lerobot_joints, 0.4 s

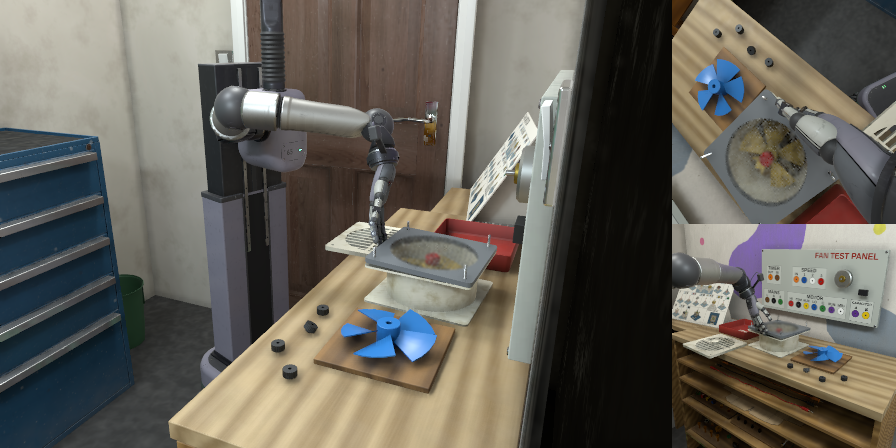R joints 109 38 69 85 75 74 35, 646 -184 149, 89 -1 -45, -43 -38 -82, 29, tips 58 74 73, 27 111 91, 5 119 96, -18 112 91. Torso joints 696. Base. Camera 1207 -969 463, -65 69 -33, 73 69 0
{"j1.pos": 108.9, "j2.pos": 38.1, "j3.pos": 68.9, "j4.pos": 85.0, "j5.pos": 75.3, "j6.pos": 73.8, "j7.pos": 35.4, "grip.pos": 35, "thumb_x.pos": 57.7, "thumb_y.pos": 73.6, "thumb_z.pos": 72.7, "index_x.pos": 27.1, "index_y.pos": 110.6, "index_z.pos": 90.7, "middle_x.pos": 4.9, "middle_y.pos": 118.9, "middle_z.pos": 95.6, "ring_x.pos": -17.7, "ring_y.pos": 112.2, "ring_z.pos": 90.5, "t1.pos": 695.7, "forward.pos": 0.0, "left.pos": 0.0, "turn_left.pos": 0.0}

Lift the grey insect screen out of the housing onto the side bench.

{"j1.pos": 109.6, "j2.pos": 49.4, "j3.pos": 66.7, "j4.pos": 104.0, "j5.pos": 54.4, "j6.pos": 64.1, "j7.pos": 56.0, "grip.pos": 35, "thumb_x.pos": 57.6, "thumb_y.pos": 73.9, "thumb_z.pos": 72.7, "index_x.pos": 27.3, "index_y.pos": 111.1, "index_z.pos": 90.5, "middle_x.pos": 4.0, "middle_y.pos": 116.4, "middle_z.pos": 96.6, "ring_x.pos": -17.4, "ring_y.pos": 108.1, "ring_z.pos": 94.6, "t1.pos": 695.8, "forward.pos": 0.0, "left.pos": 0.1, "turn_left.pos": 0.0}
